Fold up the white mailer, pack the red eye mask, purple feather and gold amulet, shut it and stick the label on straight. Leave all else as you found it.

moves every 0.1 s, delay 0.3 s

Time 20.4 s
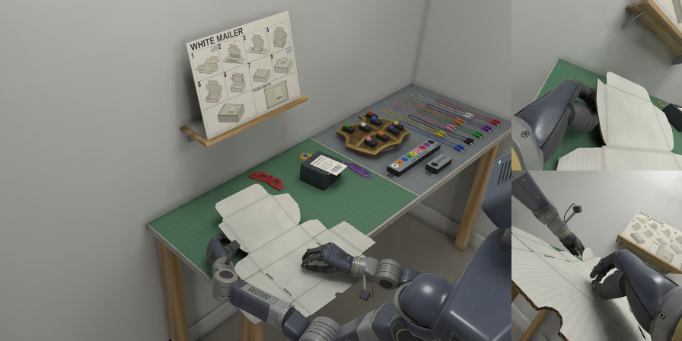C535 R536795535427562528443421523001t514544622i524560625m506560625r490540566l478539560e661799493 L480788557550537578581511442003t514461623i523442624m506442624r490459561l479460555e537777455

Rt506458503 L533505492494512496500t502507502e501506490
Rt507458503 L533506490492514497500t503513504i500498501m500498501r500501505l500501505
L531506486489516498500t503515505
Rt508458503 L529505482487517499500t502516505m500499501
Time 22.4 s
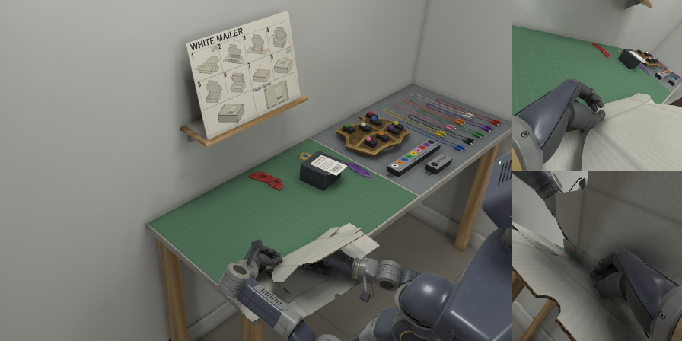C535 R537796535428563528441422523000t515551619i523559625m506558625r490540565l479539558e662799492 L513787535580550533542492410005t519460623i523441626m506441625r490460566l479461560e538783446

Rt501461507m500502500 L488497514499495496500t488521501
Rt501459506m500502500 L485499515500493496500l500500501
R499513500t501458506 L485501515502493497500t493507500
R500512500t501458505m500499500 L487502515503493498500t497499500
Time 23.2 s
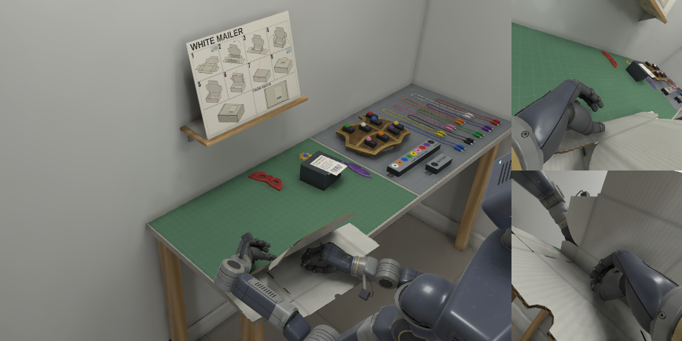C535 R536794535427562528442422523003t516542622i523559626m506561625r490540566l479539559e661799493 L505786545579544544553489416026t507482626i523441626m506441625r490460566l478461560e535779450

R502507499 L494499506504495500500t505493499
R502506499t499469502 L495499505503495500500t504494499
R502504499t498471502 L495499505502495500500t503495499
R501503499t497473502 L495499505502496501500
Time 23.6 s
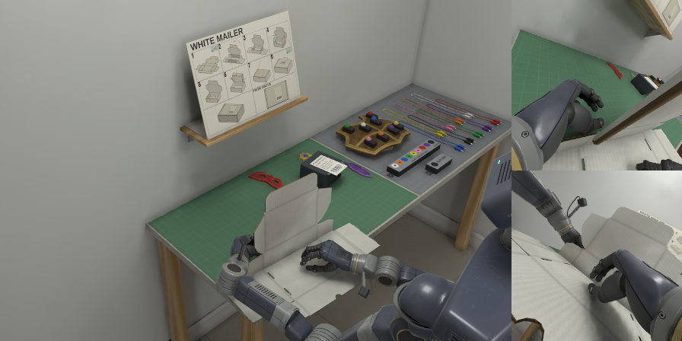C535 R536793536427563528442422523010t517535623i523559626m506560625r490540566l479539559e660799493 L501787550574540554561495421017t510473625i523441626m506441625r490460566l478461560e537780452

R501502499t496476502 L496499504503496501500t501499500
R502502499t496480501 L496499504503496500500t500501500
R502503499t496483500
Rt496487500
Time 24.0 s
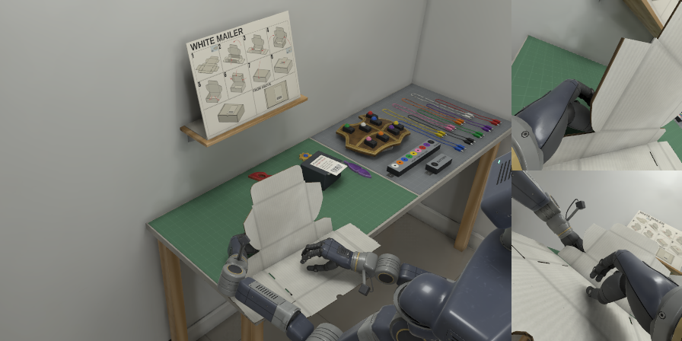C535 R536791536428563528441422523018t518527625i523559626m506560625r490540566l479539559e660799494 L498786553569537562567499425009t515465624i523441626m506441625r490460566l478461560e538780452

Rt496489500
Rt496492500 L501500500
Rt496491500i500503500m500503500 L499500500t500503501i500497500m500497500
R502497499t496482498i500512499m500512500 L486496496497502503500t500511501i500489500m500489500
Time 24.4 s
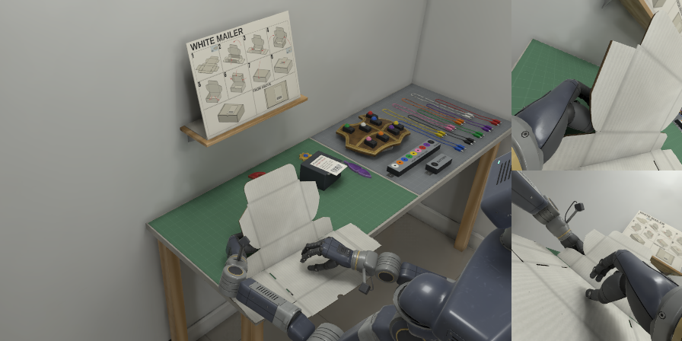C535 R536790536428563528441423523022t516523626i523559626m506560625r490540566l479539559e660799494 L496786554567535565569501428010t515466624i523441626m506441625r490460566l478461560e539781453

R504487498t497473497i500520500m500519500 L469491491493504506500t500519500i500481500m500481500
R507484495t498474496i500517500m500516500 L461487482490503509500t500524500i500476500m500476500
R511487493500499499500t500483496m500509500 L463486473489500512500t500523500i500477500m500477500
R516492491499497498500t501501499 L472487470490501514500e479483487
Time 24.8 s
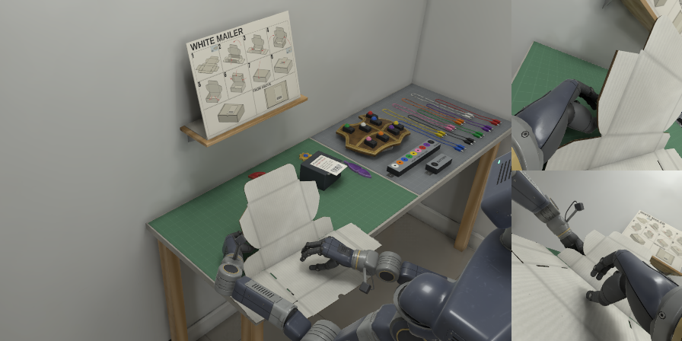C535 R536788536428564528440423524037t513516626i523567625m506567625r490540566l479539559e660799494 L492785553568539562568501426024t515473625i524433626m506433625r490460566l478461560e537779453

R519497491499496497500t502514502 L482487472492505514500t500508499
R520500491500496497500t502516502 L496488474494512517500
R521502491499497497500t502511501 L509488476495518520500
R522502491499497497500 L516489477496521520500
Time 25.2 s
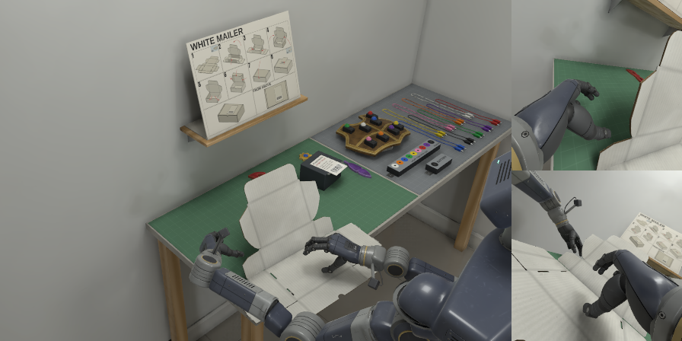C535 R541784532429566525438425523066t513499623i523580626m506580625r490540566l479539559e662799493 L476781542560560553565502424076t515498625i524407626m506407626r490460566l478461560e525768451

R522501490499496497500 L518489477497522520500
R521501490499496497500 L519490477497523519500
R521501490499496496500 L519490477496522519500
R521502491499496496500 L519490478496522519500
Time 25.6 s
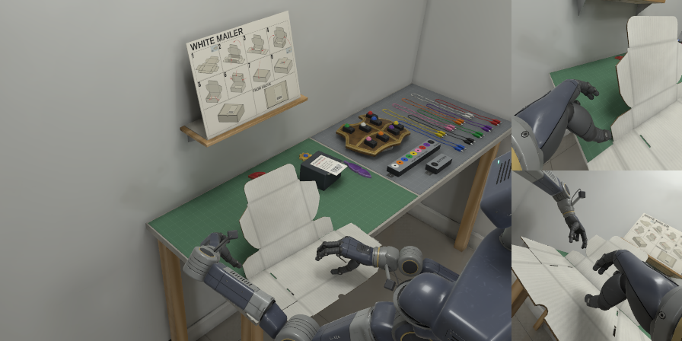C535 R550785528431570521433428520053t515513624i523580626m506580625r490540566l479539559e668799487 L479777530551579533540512409078t515500624i524407626m506407626r490460566l478461560e521765447

R521502491499496497500 L520491478496522519500
R521502490499496497500 L522490478497523519500
R521501491499496497500 L525491479497525520500
R521501491500496497500 L526493486497524517500
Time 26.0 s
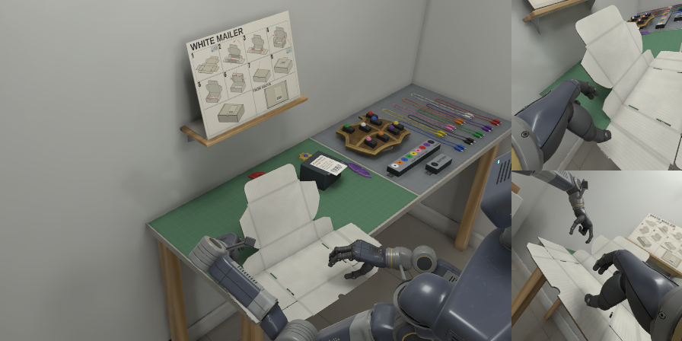C535 R559786523434574516428432517053t515513624i523580626m506580625r490540566l479539559e674798481 L486773519533594514503514401078t515500624i524407626m506407626r490460566l478461560e520765443

R520502491500497497500 L528495494498521513500
R517504492499497497500 L530497503499518509500e500500502
R514507494499497498500 L532500511499516505500
R511510496 L536502520499516502500
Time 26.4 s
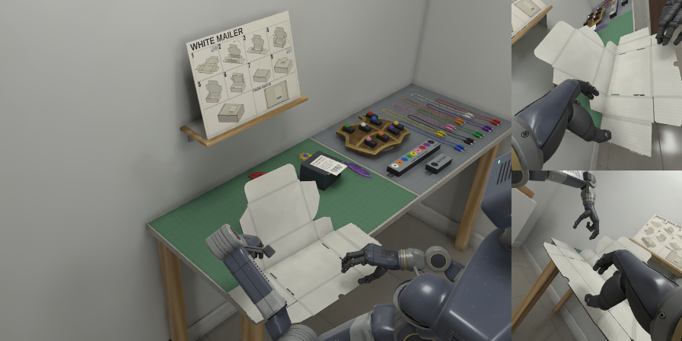C535 R568787519437577511424436513053t515513624i523580626m506580625r490540566l479539559e680796475 L496770511508600503465506406078t515500624i524407626m506407626r490460566l478461560e519766440

R507513497500499499500 L541503528500516501500
R504516499 L543504530500516500500
R501517500 L542507529500515499500
R498514502 L533517523500512500500
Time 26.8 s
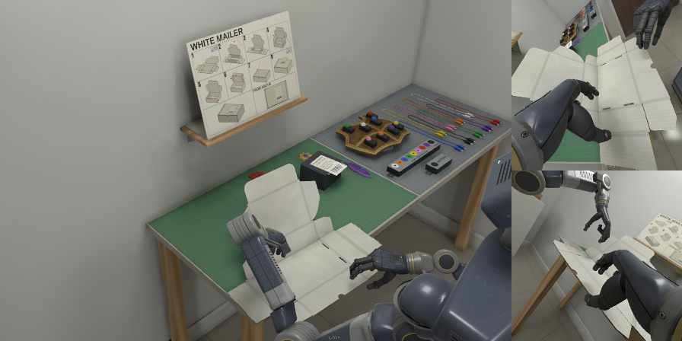C535 R574790516438578509423438511053t515513624i523580626m506580625r490540566l479539559e685793470 L510770517501600501442501418078t515500624i524407626m506407626r490460566l478461560e520766444

R496510503 L522529515500508500500
R492506504 L512538508
R490502505 L505542503
R489499506 L502536501501500500500
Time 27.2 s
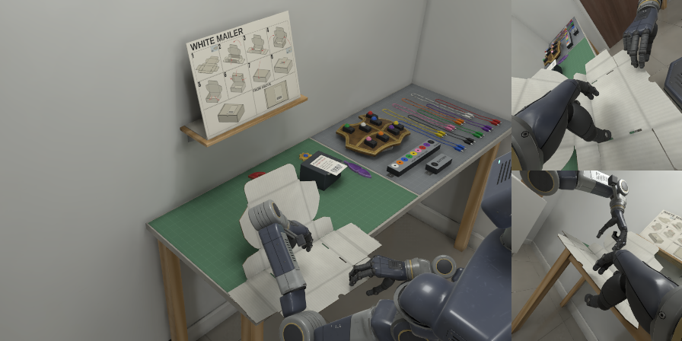C535 R574797517439579508422438511053t515513624i523580626m506580625r490540566l479539559e687793469 L526776528501600501427501432078t515500624i524407626m506407626r490460566l478461560e525766453

R489499507 L501525500
R489499507 L500518499e502505494
R489498506500500500500 L500515499
R492499504 L500515498
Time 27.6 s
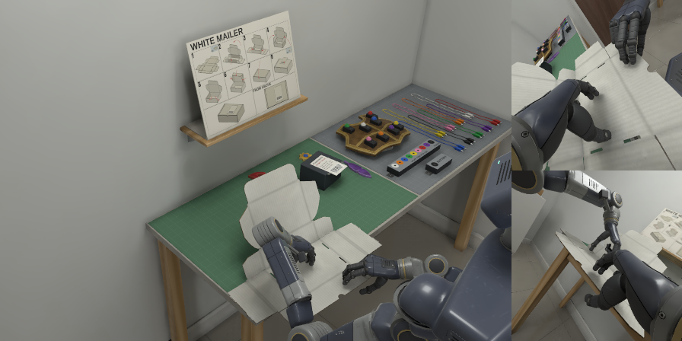C535 R569798519439579509422438511053t515513624i523580626m506580625r490540566l479539559e683795473 L529793530501600501425502434078t515500624i524407626m506407626r490460566l478461560e530774451

Lt500498501
L499515498
Lt500497501
Rt499501500
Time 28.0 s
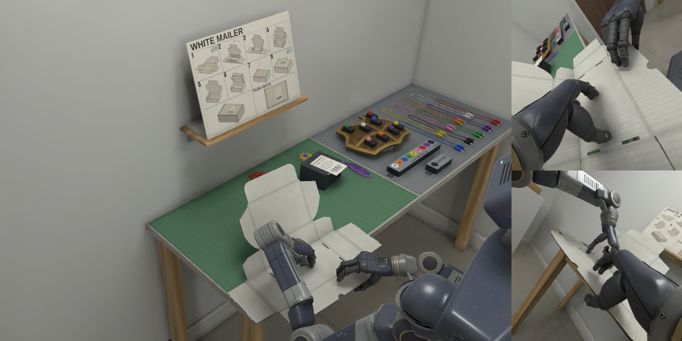C535 R565797522439579508422438511053t515512624i523580626m506580625r490540566l479539559e678796477 L529794530500600502425501433079t515501624i523407626m506407625r490460566l478461560e530774450

Lm500498501
R498501501t499502500
R497502501 Lt501497501i500500499
R497501501 Lt501496501
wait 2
R497488500499501496500 Li500500501
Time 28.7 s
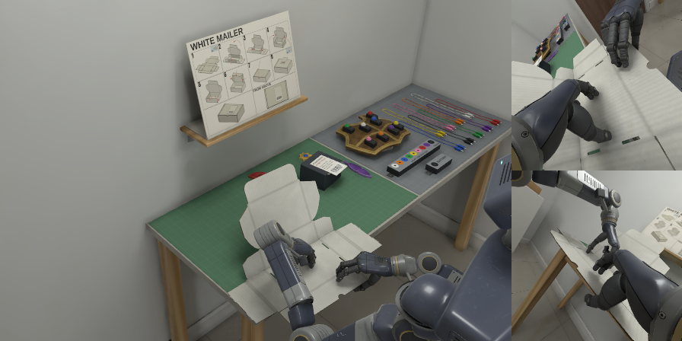C535 R565798522439579509422438511053t515512624i523580626m506580625r490540566l479539559e678797477 L529794530500600502425501433079t515501624i524407626m506407625r490460566l478461560e530774450

R495476501498502491500
R493472505498503488500t499503501 Lt501495500
R490473510498505487500 Lm501498502
R487475514498506487500t498506500
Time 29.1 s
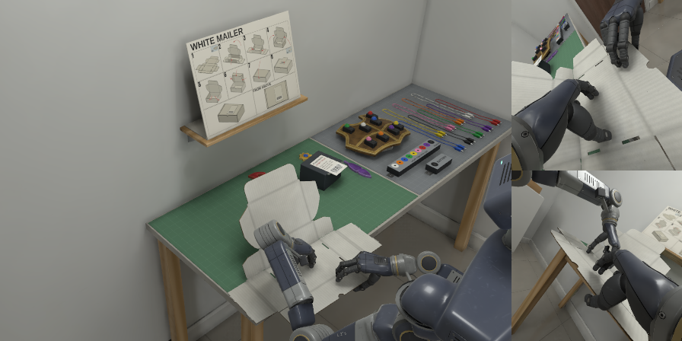C535 R565796521441580508421440511053t515512624i523580626m506580625r490540566l479539559e677797478 L529794530499600502425501433079t515501625i524406625m506407625r490460566l478461560e530774450

R485478517498506489500t499507500 Lm500498502
R484482520499507493500t499508500
R484487522499508496500t498507499 Lt500495501
R484493523500509499500t498508499
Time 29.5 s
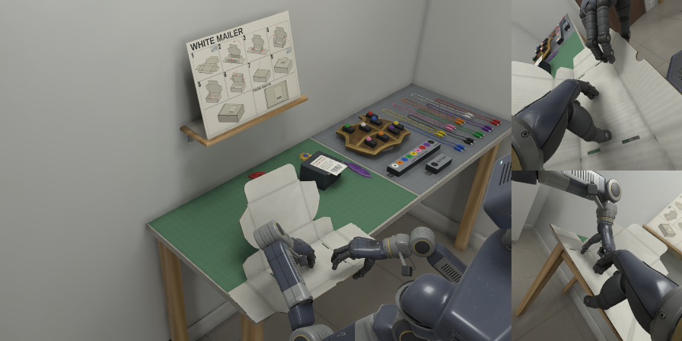C535 R562786525457590509412456519056t515510625i523580626m506580625r490540566l479539559e662799493 L529794530500600502425501433079t515500624i524406626m507406625r490460566l478461560e530775450

R483498524500510500500t497509499
R484504523500510500500t497510499
R485508522501509500500 Lt500495501
R489509516501506500500t497511499
